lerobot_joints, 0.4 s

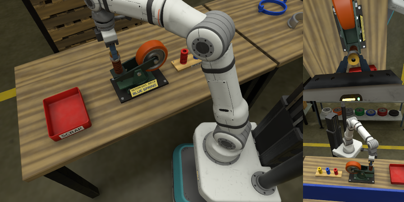R joints 31 19 75 0 87 -53, 520 -275 233, 0 0 -100, -37 93 0, 35. Torso joints 302. Base. Camera 320 321 741, 6 -57 -82, -100 -3 -6
{"j1.pos": 30.7, "j2.pos": 18.6, "j3.pos": 74.6, "j4.pos": -0.3, "j5.pos": 86.8, "j6.pos": -52.5, "grip.pos": 32, "t1.pos": 301.7, "forward.pos": 0.0, "left.pos": 0.0, "turn_left.pos": 0.0}

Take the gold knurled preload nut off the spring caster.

{"j1.pos": 30.4, "j2.pos": 18.5, "j3.pos": 74.5, "j4.pos": -0.7, "j5.pos": 87.0, "j6.pos": -109.2, "grip.pos": 24, "t1.pos": 301.7, "forward.pos": 0.2, "left.pos": 0.0, "turn_left.pos": 0.0}
